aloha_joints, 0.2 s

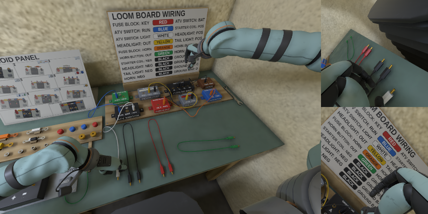R joints 92 83 -80 112 74 -64 83, 568 -281 263, 26 -1 -97, 97 0 26, 12, tips 12 22 104, 13 57 105, 6 37 63. L joints 41 55 -55 131 92 -71 -3, 293 82 32, 0 0 -100, 9 100 0, 10, tips 14 -23 90, 14 -55 91, 5 -36 62. Torso joints 278. Base. Head -16 43. Camera 119 -24 545, 64 -20 -74, -27 -96 2
[0.710, 0.953, -0.961, 2.280, 1.610, -1.234, -0.048, 0.13, 0.014, -0.023, 0.090, 0.014, -0.055, 0.091, 0.005, -0.036, 0.062, 1.612, 1.455, -1.398, 1.955, 1.298, -1.114, 1.443, 0.15, 0.012, 0.022, 0.104, 0.013, 0.057, 0.105, 0.006, 0.037, 0.063, 0.278, 0.000, 0.000, 0.000, -0.279, 0.751]

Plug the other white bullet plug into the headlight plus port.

[0.664, 0.931, -0.981, 2.251, 1.553, -1.209, -0.089, 0.13, 0.014, -0.023, 0.090, 0.014, -0.056, 0.092, 0.006, -0.036, 0.063, 1.612, 1.455, -1.398, 1.955, 1.297, -1.113, 1.442, 0.15, 0.012, 0.022, 0.104, 0.012, 0.057, 0.105, 0.006, 0.037, 0.063, 0.278, 0.000, 0.000, 0.000, -0.282, 0.751]
